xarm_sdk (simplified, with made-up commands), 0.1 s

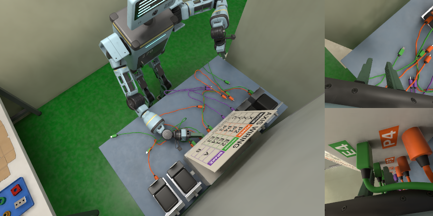R 747 -152 96, 66 75 1, 0 2 -100, 22. L 448 378 172, 34 24 -91, 58 -82 0, 31. Base. Camera 894 -494 1198, -37 23 -90, 64 76 -7
right.set_servo_cartesian([747.3, -152.5, 96.1, -89.4, 0.8, -41.6])
right.set_gripper_position(171)
left.set_servo_cartesian([447.5, 378.2, 172.3, -179.9, -25.0, 35.2])
left.set_gripper_position(241)
base.move(0.0, 0.0, 0.0)

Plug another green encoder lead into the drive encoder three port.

right.set_servo_cartesian([749.2, -151.2, 97.2, -89.9, 0.7, -41.0])
right.set_gripper_position(237)
left.set_servo_cartesian([448.3, 378.5, 171.7, -179.9, -24.9, 35.2])
